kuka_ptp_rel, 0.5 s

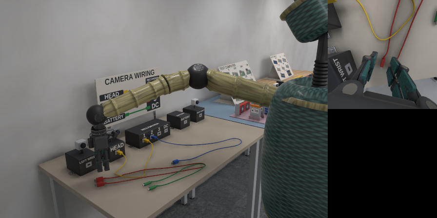R joints 105 -10 64 62 -62 -74 4, 795 303 893, -1 0 -100, -87 50 1, 36. Torso joints 576. Base. Camera -122 969 1485, 61 -73 -30, -77 -63 -3

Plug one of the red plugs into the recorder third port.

PTP_REL {A1 -0.85, A2 -0.72, A3 -0.26, A4 -0.68, A5 -0.33, A6 0.39, A7 -1.59}
